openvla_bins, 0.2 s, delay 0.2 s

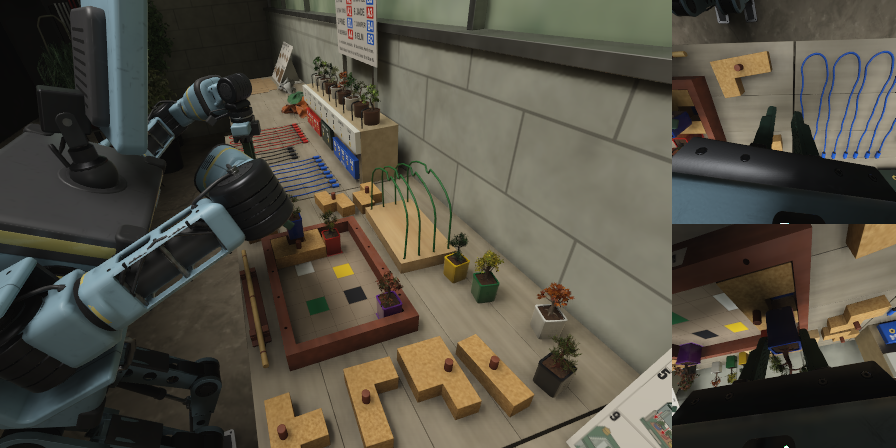R -128 -12 900, 67 49 56, -29 -52 80, 42. L -259 -198 1063, 8 83 55, -4 -55 84, 23. Base. Camera 601, -8 -83 -56

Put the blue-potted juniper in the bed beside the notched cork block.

128 129 129 128 128 128 74 128 128 128 128 128 128 53 128 128 128
